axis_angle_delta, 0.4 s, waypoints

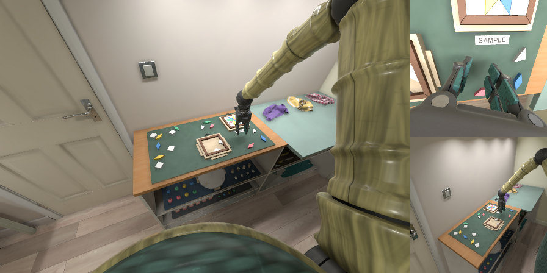R 760 -339 78, 2 -12 -99, -9 -99 12, 38. Base. Camera 132 -12 642, 73 -10 -68, -14 -99 0

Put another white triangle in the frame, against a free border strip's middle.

position: 5.1 -12.2 -1.0; rotation: 0.43 0.01 -0.90 16.7
base: 0.0 0.0 0.0
